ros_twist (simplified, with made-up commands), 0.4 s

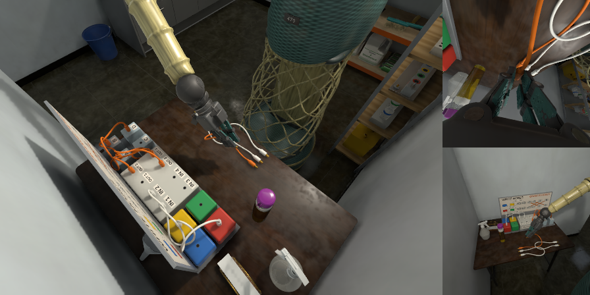R 623 65 127, -10 61 -79, -99 -16 0, 15. Base. Camera 951 336 801, -36 -35 -86, -65 76 -4

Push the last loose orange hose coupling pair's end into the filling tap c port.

twist: {linear: {x: -0.050, y: -0.184, z: 0.195}, angular: {x: -0.45, y: -0.14, z: 0.45}}
gripper: {position: 0.008}
cmd_vel: {linear: {x: 0.000, y: 0.000}, angular: {z: 0.000}}
